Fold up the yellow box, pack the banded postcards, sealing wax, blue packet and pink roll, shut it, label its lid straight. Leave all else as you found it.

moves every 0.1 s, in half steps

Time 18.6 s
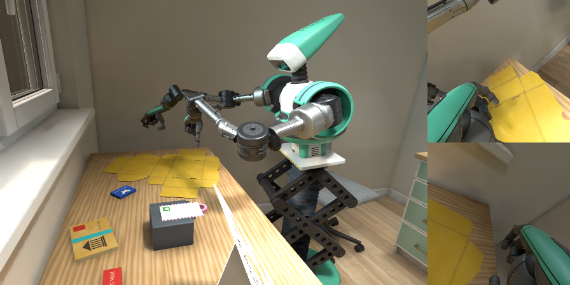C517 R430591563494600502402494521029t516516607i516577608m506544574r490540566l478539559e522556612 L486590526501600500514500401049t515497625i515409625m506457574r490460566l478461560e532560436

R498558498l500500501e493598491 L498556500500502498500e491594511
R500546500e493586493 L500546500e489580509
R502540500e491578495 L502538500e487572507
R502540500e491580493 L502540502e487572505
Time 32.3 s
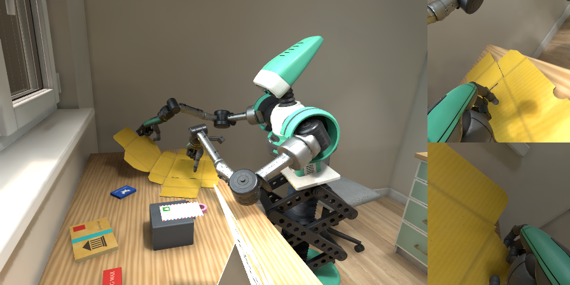C517 R423605565487599501401487511028t516516607i516576607m506543575r490540566l478539560e517584612 L486621530487599501500501400051t514499624i515410625m506456573r490459565l479460559e531601440

R506518601499480508500i499502501
R534498611499470508500i500501501
R546488608499462508500
R550484604499458508500
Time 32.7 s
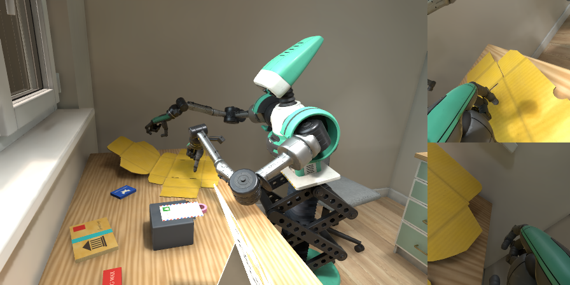C517 R430604587481598498402481489029t516516607i516577608m506543575r490540566l478539560e532582630 L486621531487599501500501400051t514499624i515410625m506456573r490459565l479460559e531600440

R539486581499468506500
R519494542500484502500
hold
Li501501500
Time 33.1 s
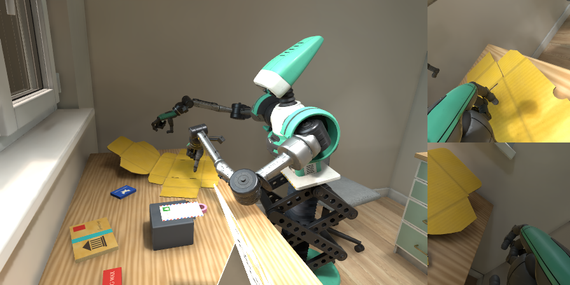C517 R434602594480598496405479479029t516516607i516577608m506543575r490540566l478539560e542577638 L486621530487599501500501400051t513499624i515410625m506456573r490459565l479460559e531600440

Lm500500499l500500499
R496502502
hold
R492504501 Li501500501
R492506501
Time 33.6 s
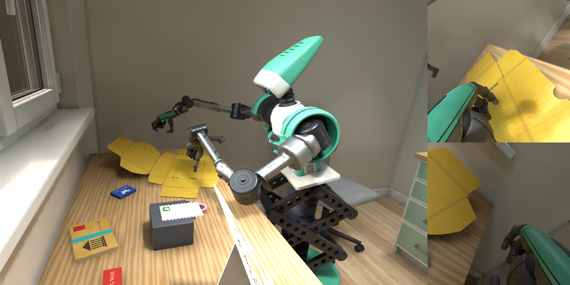C517 R434602595480598496404479479029t516516607i516577608m506543575r490540566l478539560e541578638 L486621531487599501500501400051t513499624i515410625m506456573r490459565l479460558e531600440

hold
hold
Ll500500501
Rt501498505i500504506m499500505r500500501 Lm500500501
Rt503491513i500513515m499505524r500497513l501498506
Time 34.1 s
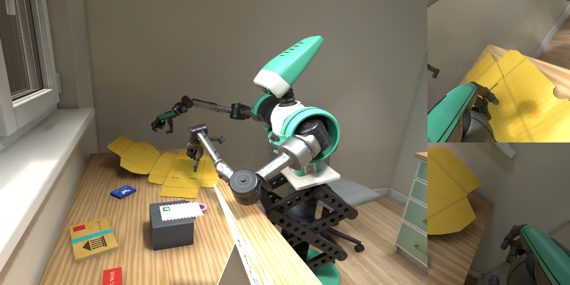C517 R434602595480598496404480479032t517515610i516580612m506543578r490540567l478539560e541578638 L486621530487599501500501400051t514499624i515410626m506456573r490459565l479460559e531601440

Rt500481516i502522515m498530544r498514542l501502528
Rt500477511i504519509m497553542r497546553l497527546
Rt500481503i505510502m497551523r497561538l492556537
Rt498491499i503504500m502530506r499550513l492555515
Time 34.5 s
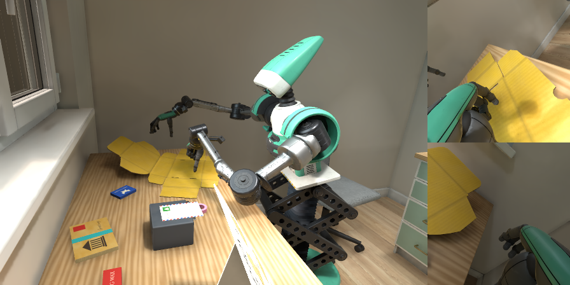C517 R434602595480598496404480479090t517491624i520602625m503591625r487579623l475565608e541578638 L486621530487599501500501400051t514499624i515410626m506456573r490459565l479460559e531601440

Rt498496499i501503499m501516500r500526499l497535496
Rr500511498l500516494
Rl501509496
hold
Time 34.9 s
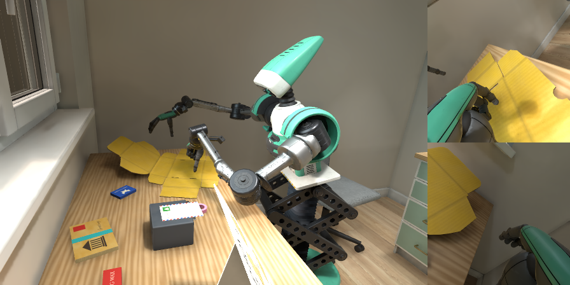C517 R434602594480598496404480479096t515487623i521605624m504606626r487606622l472603603e541578638 L486621530487599501500501400051t514499624i515410626m506456573r490459565l479460559e531601440

R494504499496500498500t500503501i500492501m500497500r500497500l500499501
R490502497487506488500t500509502i500487502m500491500r500491500l500495503
R489502493478512479500t500511501i500485501m500488500r500489500l500491504
R487502490475516475500t500512500i500488500m500489500r500489500l500492504
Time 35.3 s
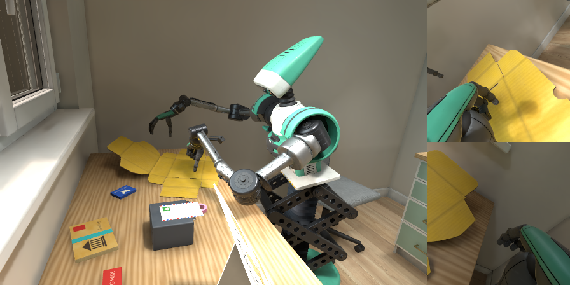C517 R433602593489598487402487486081t515498625i521590626m504596625r487596622l472596607e539579636 L486621530487599501500501400051t514499624i515410626m506456573r490459565l479460559e531601440

R487502490473516473500t500511500i500490500m500488500r500489500l500493503
R487500490473518473500t500511500i500496500m500488500r500489500l500491502
R487502490473516473500t500506500i500495500m500489500r500490500l500490501
R489504491473516475500t500504500m500495500r500495500l500494500
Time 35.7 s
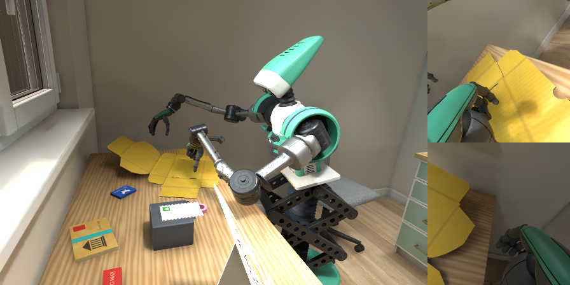C517 R432602590504595468400504498058t515509624i521582626m504582626r487583622l472584609e532580631 L486621530487599501500501400051t514499624i515410626m506456573r490459565l479460559e531601440

R489504491473516475500t500504500m500497500r500497500l500498500
R489504491473516475500t500504500l500499500
R487504490473516475500t500502500i500498500
R487504492475516473500t500507499i500495499m500497499
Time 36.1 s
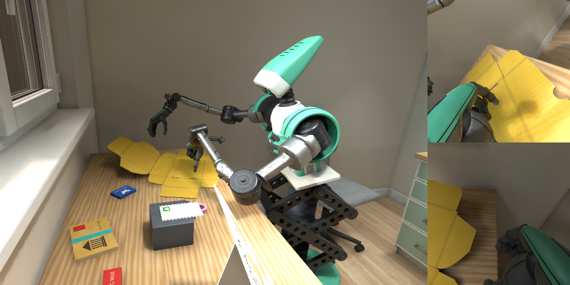C517 R431601588514586452402519506053t515512624i521580625m504580626r487581622l472583609e527581627 L486621530487599501500501400051t514499624i515410626m506456573r490459565l479460559e531601440

R489504491475516473500t500501500i501500500m500500499e478494481
R489504491473516475500m500501500
R489506491473518475500
R489506491473518473500i500501500
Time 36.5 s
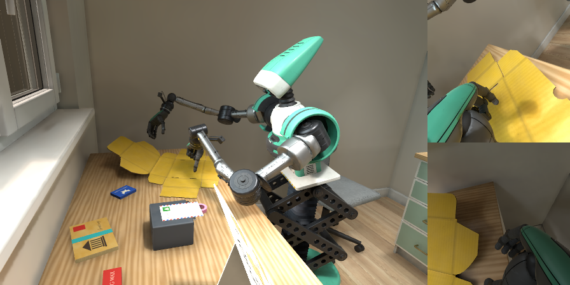C517 R430601585523570432410541512052t515514624i521580625m504581625r487581622l472583609e523580623 L486621530487599501500501400051t514499624i515410626m506456573r490459565l479460559e531601440

R491506491475516473500
R491506489473516475500
R491506489473516475500
R491508491473516475500
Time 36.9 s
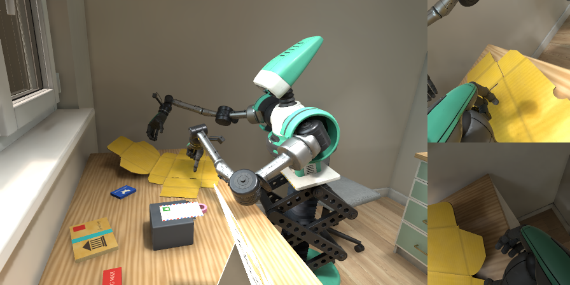C517 R429601582526551418420559512052t515513624i521580625m504581625r487581622l472583609e520581619 L486621530487599501500501400051t514499624i515410626m506456573r490459565l479460559e531601440

R491508491473516473500
R491512491473516473500
R491514489473516475500
R493516491475516475500
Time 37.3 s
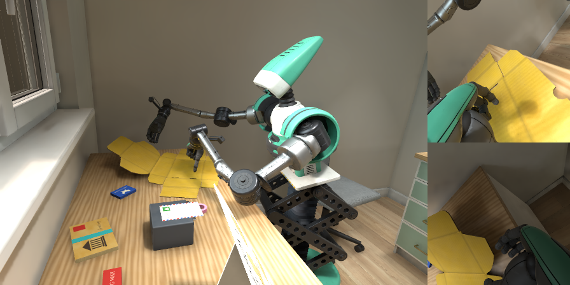C517 R428601580523529407433574507052t515513624i521580625m504581625r487581622l472583609e517582615 L486621530487599501500501400051t514499624i515410626m506456573r490459565l479460559e531601440

R493518491475516473500
R495522493473516473500
R495528493473516475500
R495530493473516475500
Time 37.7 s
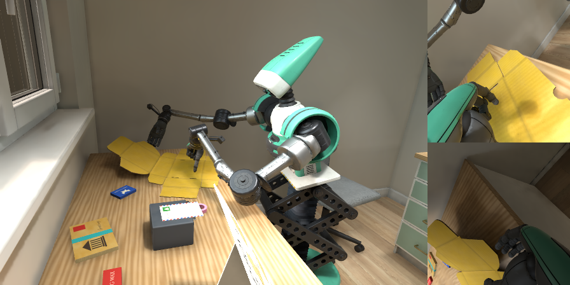C517 R427605578516508402448586498052t515513624i521580625m504581625r487581622l472583609e517584613 L486621530487599501500501400051t514499624i515410626m506456573r490459565l479460559e531601440

R493530489473516475500
R493528475475516475500
R493528457478514477500
R494518433485508486500
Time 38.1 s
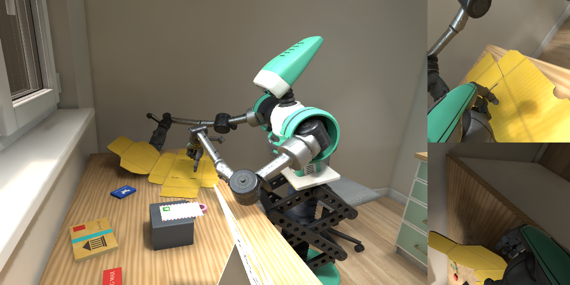C517 R426608572505489401462592488052t515513624i521580625m504581625r488579622l472583609e518590611 L486621530487599501500501400051t514499624i515410626m506456573r490459565l479460559e531601440

R494512413e507526489
R493510405
R494510415r500504499
R496510447
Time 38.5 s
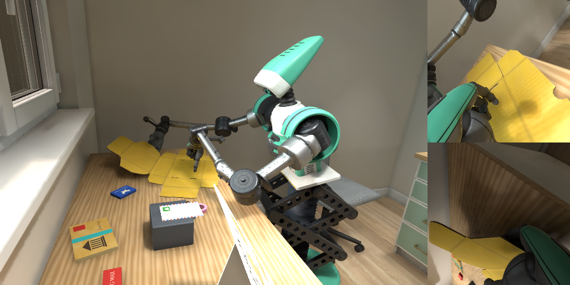C517 R426608555505488401462592487052t515513624i521580625m504581625r488579622l472583609e518594608 L486621530487599501500501400051t513499624i514410626m506456573r490459565l479460559e531600440

R496510479r499504499
Rr499505500
Rr498505500
R498506498500498502500t500497500i500503500m500503500r498509500l500503500
R512488497497494512500t500491500i500509500m500509500r498514499l500508500
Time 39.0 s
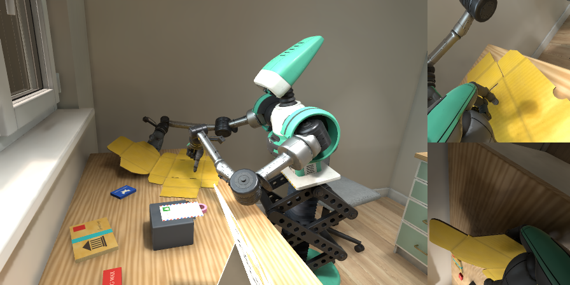C517 R426608554505488401462592487052t515513624i521580625m504581625r488580622l472583609e518595607 L486621530487599501500501400051t513499624i514410626m506456573r490459565l479460559e531601440

R524466499493488523500t500486500i500514500m500514500r499516499l500512498
R532450500492486531500t500483500i500516500m500516500r500521498l500513496
R532448500494484534500t500483499i500515499m500517500r501513500l501510495
R532460500496484532500t500489498i500510499r501505501l501507496
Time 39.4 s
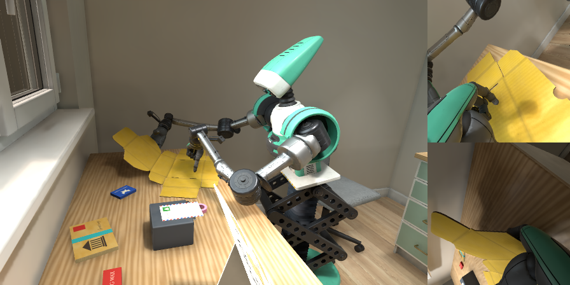C517 R433599554516487402447582480092t515493624i521601625m504600626r487605620l472598606e523597612 L486621530487599501500501400051t514499624i515410626m506456573r490459565l479460559e531601440

R532470502497484530500i500505499r501502501l500506497
R532476502497484528500l500506497
R534476502497484528500t500499500l499506497
R534476502499486528500l499505497
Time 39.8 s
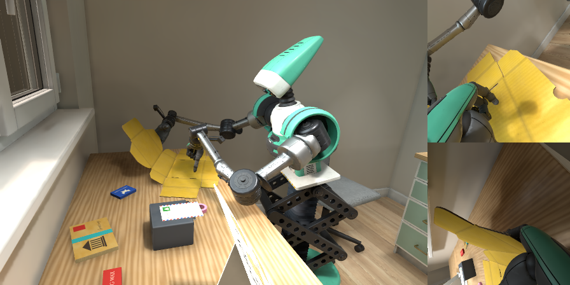C517 R439593554528489405435571473096t515489623i521605624m504606625r488607621l473604602e526599615 L486621530487599501500501400051t514499624i515410626m506456573r490459565l479460559e531601440

R534478502499486528500
R534486504499484526500
R534494506499482526500e511502511
R536498506497480524500r499497501e513502512
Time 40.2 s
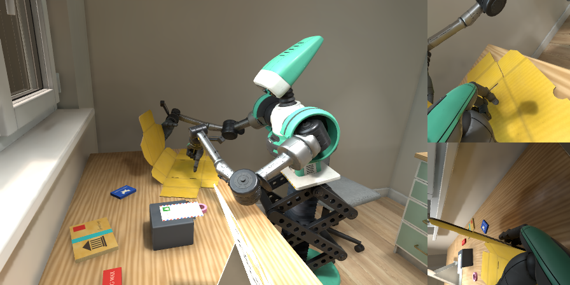C517 R448589554539495408425556465096t515488623i521605624m504607625r488609621l472608600e530600618 L486621530487599501500501400051t514499624i515410626m506456573r490459565l479460559e531600440

R538498506497480524500m500499500l499499501
R538500504497480524500l499498501
R538502504499482524500r498495502l500497502
R538512506501482522500m500499500r498494502
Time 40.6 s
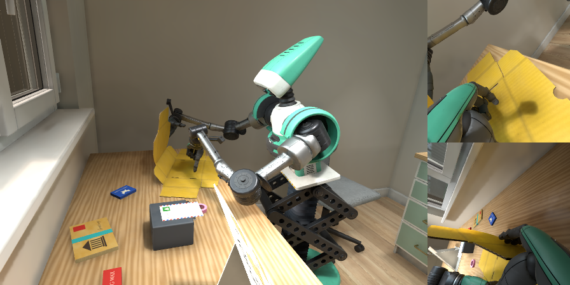C517 R457588556552503415421539453096t515488623i521605624m504607625r489610621l471606601e532602619 L486621530487599501500501400051t514499624i515410626m506456573r490459565l479460559e531600440

R540520507506482521500r497494502l501498501
R540524507506484521500r497494502
R540526507506484521500r497494502
R540534505506486515500l500499501
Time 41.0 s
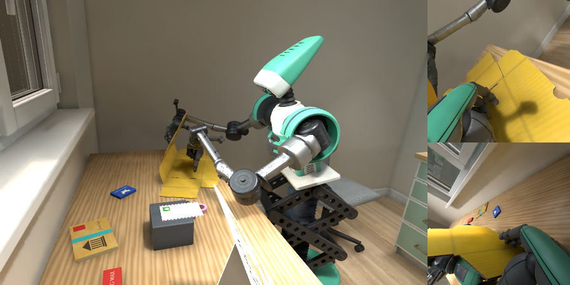C517 R465591557559514420420528446096t515488623i521605624m504606625r489608621l472604602e536603621 L486621530487599501500501400051t514499624i515410626m506456573r490459565l479460559e531600440

R538540500509488505500r496495501
R534536498513490493500r496495501l499500500
R529528495516492488500l500501500
R527524495514492485500
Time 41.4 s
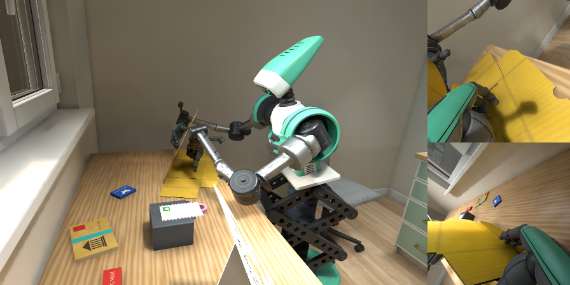C517 R473597558564521426423528442096t515488623i521605624m504606625r488607621l472603603e540604624 L486621530487599501500501400051t514499624i515410626m506456573r490459565l479460559e531600440

R525524495512492483500r496496502
R523528497510496483500
R512524497508498485500
R482500500503502490500r495497501
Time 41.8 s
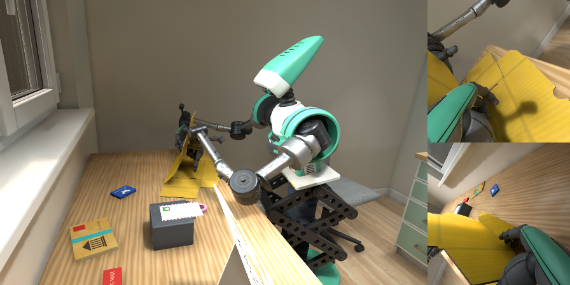C517 R478600557568521429428537442096t515487623i521605624m504606625r489606622l472605602e542603626 L486621530487599501500501400051t513499624i514410626m506456573r490459565l479460559e531601440

R449478504501506492500
R437480507502508486500r495498500
R439494505503508476500r497499500
R441502505501508470500l500498501
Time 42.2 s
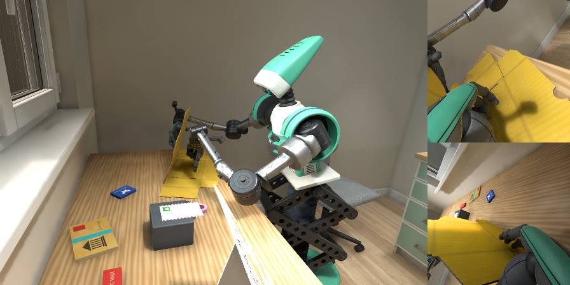C517 R469596558566517427428542444096t515487623i521605624m504606625r485604622l472605602e534601621 L486621530487599501500501400051t513499624i515410626m506456573r490459565l479460559e531601440

R441504507501508470500r499500500
R444512514503506470500r499501499
R449520520505506470500r500501499
R451524525506508468500l501500500
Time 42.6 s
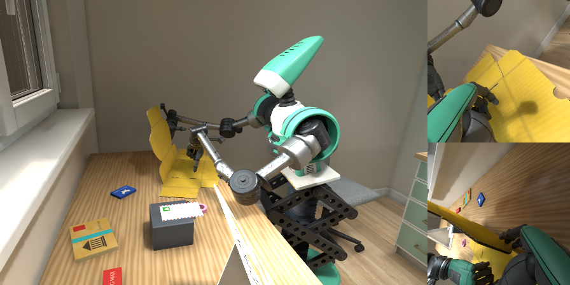C517 R457597560565503424437559449096t515488623i521605624m504606625r484605622l472603603e525597615 L486621530487599501500501400051t513499624i515410626m506456573r490459565l479460559e531601440

R455522523505508472500r502501500
R470514515504504482500
Rr503501500l500501500
hold
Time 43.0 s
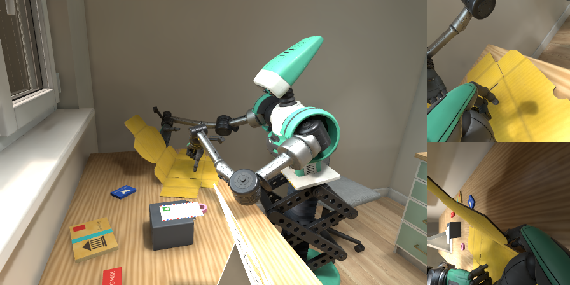C517 R452599564562497422444568452096t515488623i521606624m504606625r486606622l472603603e520593611 L486621530487599501500501400051t514499624i515410626m506456573r490459565l479460559e531600440

Rl500501499
hold
hold
R496504500l500501500
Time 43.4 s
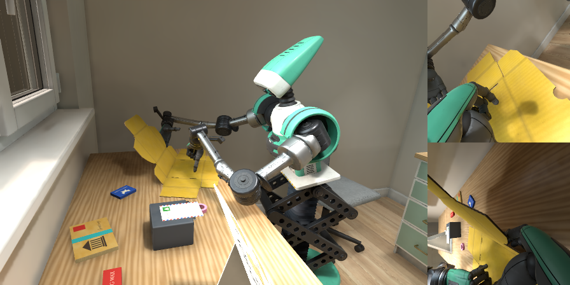C517 R452599563562497422444568453096t515488623i521606624m504606625r488607621l472604602e520593611 L486621530487599501500501400051t514499624i515410626m506456573r490459565l479460559e531601440

hold
hold
R495506544
R494506586502498502500
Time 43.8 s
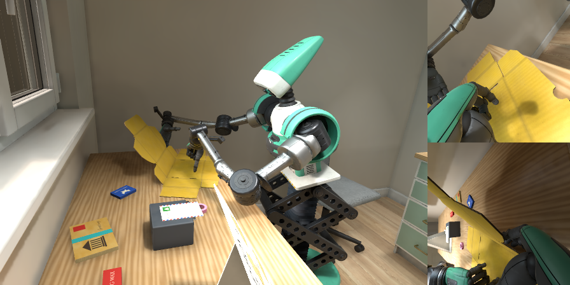C517 R452600566562497422444568452096t515488623i521606624m504606625r488607621l472605602e520592611 L486621530487599501500501400051t513499624i515410626m506456573r490459565l479460559e531601440

R496504590504494515500
R501502563507490527500
R504502537510490535500
R503502525510490537500 Lt502495500i501502500m500500499l500500499
